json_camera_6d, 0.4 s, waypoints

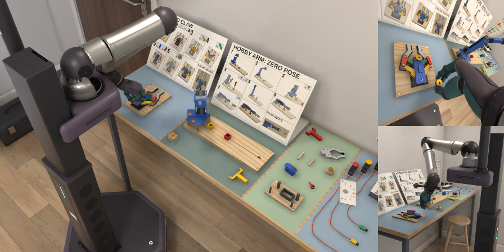R -241 -115 1746, 3 70 72, 99 -11 7, 14, tips 16 31 124, 25 60 125, 6 61 125, -10 43 56, -22 41 51. Base. Camera 1248, -3 -70 -72
{"arm": {"position": [-0.241, -0.115, 1.746], "rotation": [-0.129, -0.708, 0.694, 0.991, -0.113, 0.069], "gripper": 0.014, "thumb": [0.016, 0.031, 0.124], "index": [0.025, 0.060, 0.125], "middle": [0.006, 0.061, 0.125], "ring": [-0.010, 0.043, 0.056], "little": [-0.022, 0.041, 0.051]}, "base": [0.000, 0.000, 0.000]}

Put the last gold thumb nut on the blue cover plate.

{"arm": {"position": [-0.239, -0.122, 1.753], "rotation": [-0.806, -0.410, 0.427, 0.591, -0.593, 0.547], "gripper": 0.001, "thumb": [0.017, 0.043, 0.120], "index": [0.023, 0.054, 0.123], "middle": [0.006, 0.056, 0.123], "ring": [-0.010, 0.043, 0.056], "little": [-0.021, 0.041, 0.051]}, "base": [0.000, 0.000, 0.000]}
